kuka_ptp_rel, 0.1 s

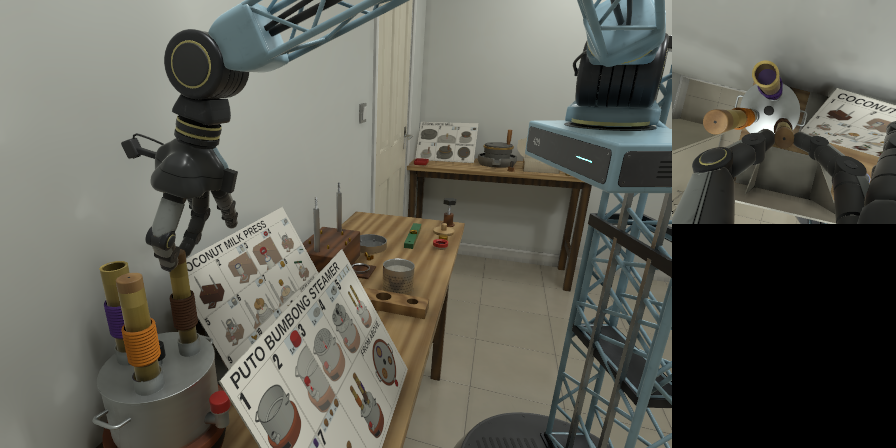R joints -58 67 -61 82 63 50 85, 852 318 353, 29 -4 -95, -13 -99 0, 22, tips 0 -24 175, 30 126 156, 0 22 176, -30 126 155. Torso joints 766. Base. Camera 580 897 605, 4 -94 -34, -100 -4 -1

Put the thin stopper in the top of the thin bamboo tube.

PTP_REL {A1 0.06, A2 0.09, A3 0.07, A4 -0.07, A5 0.03, A6 -0.05, A7 0.01}
GRIP(19.9)
SET_middle({middle_x 0.0, middle_y 3.0, middle_z 1.0})
